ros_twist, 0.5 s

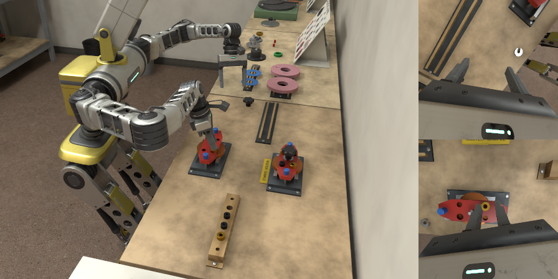R 404 -85 902, 33 7 -94, 21 -98 0, 29. L 419 275 952, 11 -33 -94, -95 -33 0, 80. Base. Camera 582 -1145 1639, -15 82 -56, 98 18 1

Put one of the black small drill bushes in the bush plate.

right_twist: {linear: {x: 0.063, y: -0.191, z: 0.030}, angular: {x: 0.00, y: 0.00, z: -0.22}}
right_gripper: {position: 0.029}
left_twist: {linear: {x: 0.000, y: 0.000, z: 0.000}, angular: {x: 0.00, y: 0.00, z: 0.00}}
left_gripper: {position: 0.080}
cmd_vel: {linear: {x: 0.000, y: 0.000}, angular: {z: 0.000}}
